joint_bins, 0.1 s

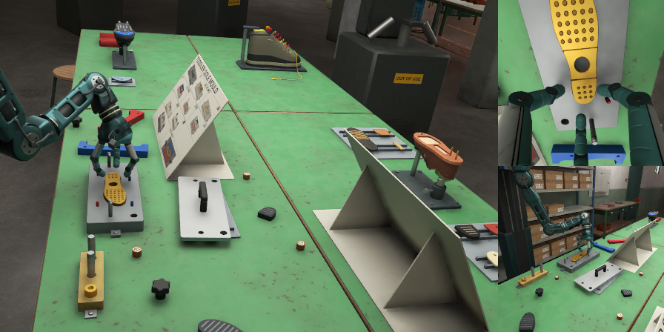R joints -40 17 96 -41 -104 -110, 426 198 60, 0 0 -100, -72 69 0, 59, tips 0 -38 152, 33 19 152, -32 19 152. Torso joints 773. Base. Camera 204 -1108 746, 40 80 -44, 91 -39 11

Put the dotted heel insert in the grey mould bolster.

130 131 126 128 129 127 102 128 128 128 128 128 128 128 128 128 128 128 128 128
